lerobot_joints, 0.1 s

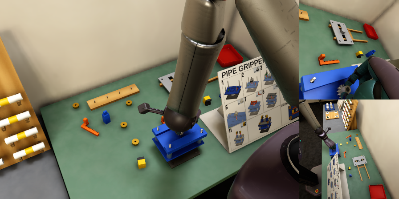R joints -26 48 0 126 91 -38 -11, 400 36 123, 0 -4 -100, 55 -84 3, 3, tips 15 34 124, 16 60 126, 7 45 63, -10 43 56, -22 42 51. Torso joints 825. Camera 64 433 807, 53 -43 -73, -63 -78 0
{"j1.pos": -25.7, "j2.pos": 47.8, "j3.pos": 0.1, "j4.pos": 126.5, "j5.pos": 91.4, "j6.pos": -38.4, "j7.pos": -11.2, "grip.pos": 3, "thumb_x.pos": 15.0, "thumb_y.pos": 34.5, "thumb_z.pos": 124.4, "index_x.pos": 15.7, "index_y.pos": 59.8, "index_z.pos": 125.9, "middle_x.pos": 6.7, "middle_y.pos": 44.9, "middle_z.pos": 62.8, "ring_x.pos": -10.0, "ring_y.pos": 43.2, "ring_z.pos": 55.7, "little_x.pos": -22.0, "little_y.pos": 41.9, "little_z.pos": 50.9, "t1.pos": 825.2}

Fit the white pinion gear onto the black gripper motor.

{"j1.pos": -25.9, "j2.pos": 48.6, "j3.pos": 0.1, "j4.pos": 126.2, "j5.pos": 90.9, "j6.pos": -38.3, "j7.pos": -10.4, "grip.pos": 0, "thumb_x.pos": 16.1, "thumb_y.pos": 43.2, "thumb_z.pos": 122.0, "index_x.pos": 17.6, "index_y.pos": 49.7, "index_z.pos": 122.6, "middle_x.pos": 6.7, "middle_y.pos": 44.9, "middle_z.pos": 62.7, "ring_x.pos": -10.1, "ring_y.pos": 43.5, "ring_z.pos": 55.5, "little_x.pos": -21.6, "little_y.pos": 42.0, "little_z.pos": 51.1, "t1.pos": 825.2}
